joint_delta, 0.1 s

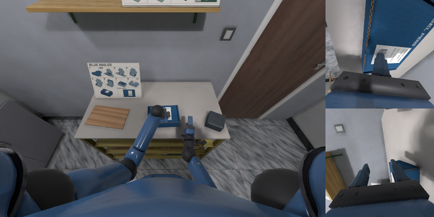R joints -25 -26 114 -74 -36 -14, 471 -174 953, 97 -17 -17, -18 -1 -98, 61. L joints -26 12 96 3 -82 -58, 540 -24 888, 37 -24 -90, 93 14 34, 0. Torso joints 713. Base. Head 0 55. Camera 100 0 1629, 57 0 -82, 0 -100 0

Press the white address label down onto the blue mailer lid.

R506503497505506495500 L501502485503508499500 B500500500 E500500
